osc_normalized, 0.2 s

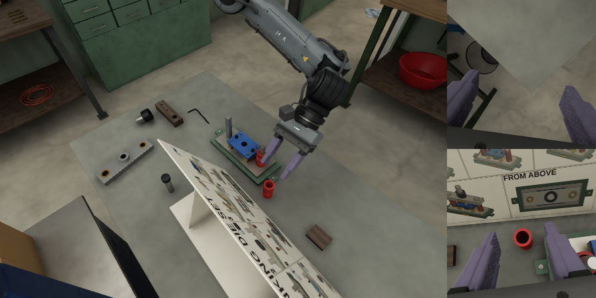R 303 -320 118, 48 -46 -75, -69 -72 0, 52. L 453 -9 307, 9 -13 -99, -97 20 -11, 94. Base. Camera 643 -398 627, -60 -9 -79, -8 100 -5

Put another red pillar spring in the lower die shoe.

[0.034, -0.016, -0.079, 0.000, 0.003, -0.019, -0.11, 0.000, 0.000, 0.000, 0.000, 0.000, 0.000, -1.00, 0.000, 0.000, 0.000]
